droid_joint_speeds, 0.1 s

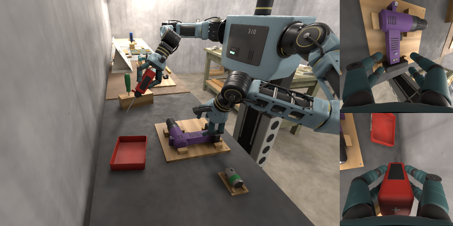R joints 87 56 -90 127 -130 69 -91, 512 -139 221, 63 14 -76, 77 -24 59, 33, tips 19 -25 130, 19 24 130, -19 24 130, -19 -27 130. L joints 24 58 -36 125 84 -78 129, 365 133 128, -5 -52 -85, -16 -84 52, 55, tips 19 36 131, 19 -36 131, -19 -36 131, -19 36 131. Torso joints 783. Base. Camera 727 577 489, -37 -79 -49, -91 42 1

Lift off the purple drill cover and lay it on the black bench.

[0.00, 0.01, 0.00, -0.01, 0.00, -0.01, -0.01, 0.84, 0.000, 0.000, 0.000, 0.000, 0.000, 0.000, 0.000, 0.000, 0.000, 0.000, 0.000, 0.000, 0.39, -0.40, -0.47, 0.04, -0.68, -0.48, 0.53, 0.50, 0.000, 0.000, 0.000, 0.000, 0.000, 0.000, 0.000, 0.000, 0.000, 0.000, 0.000, 0.000, 0.000, 0.000, 0.000, 0.00]
